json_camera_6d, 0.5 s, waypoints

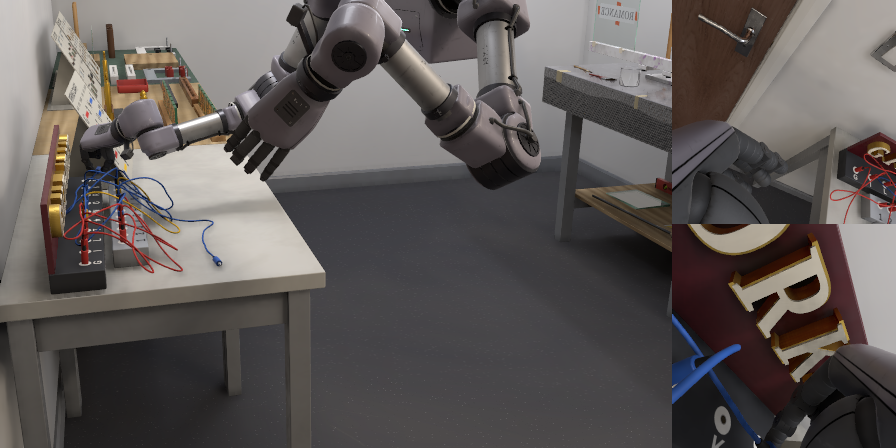R -577 -136 2053, -20 62 76, -97 -25 -5, 3, tips 14 32 124, 21 55 126, 5 44 67, -12 41 59, -27 39 54. L -103 -142 1226, -21 14 97, 70 -67 25, 96, tips 15 12 123, 26 -105 124, 5 -106 125, -16 -106 122, -40 -102 103. Base. Camera 648, 0 -94 -34
{"right": {"position": [-0.577, -0.136, 2.053], "rotation": [-0.162, 0.746, -0.645, -0.967, -0.250, -0.047], "gripper": 0.003, "thumb": [0.014, 0.032, 0.124], "index": [0.021, 0.055, 0.126], "middle": [0.005, 0.044, 0.067], "ring": [-0.012, 0.041, 0.059], "little": [-0.027, 0.039, 0.054]}, "left": {"position": [-0.103, -0.142, 1.226], "rotation": [-0.682, -0.730, -0.043, 0.700, -0.669, 0.250], "gripper": 0.096, "thumb": [0.015, 0.012, 0.123], "index": [0.026, -0.105, 0.124], "middle": [0.005, -0.106, 0.125], "ring": [-0.016, -0.106, 0.122], "little": [-0.040, -0.102, 0.103]}, "base": [0.000, 0.000, 0.000]}

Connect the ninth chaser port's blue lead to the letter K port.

{"right": {"position": [-0.578, -0.142, 2.049], "rotation": [-0.384, 0.314, -0.868, -0.873, -0.429, 0.231], "gripper": 0.000, "thumb": [0.015, 0.037, 0.123], "index": [0.021, 0.050, 0.124], "middle": [0.005, 0.044, 0.067], "ring": [-0.012, 0.041, 0.060], "little": [-0.028, 0.039, 0.054]}, "left": {"position": [-0.103, -0.141, 1.226], "rotation": [-0.683, -0.729, -0.043, 0.700, -0.669, 0.250], "gripper": 0.096, "thumb": [0.015, 0.012, 0.123], "index": [0.026, -0.105, 0.124], "middle": [0.005, -0.106, 0.125], "ring": [-0.016, -0.106, 0.122], "little": [-0.040, -0.102, 0.103]}, "base": [0.000, 0.000, 0.000]}
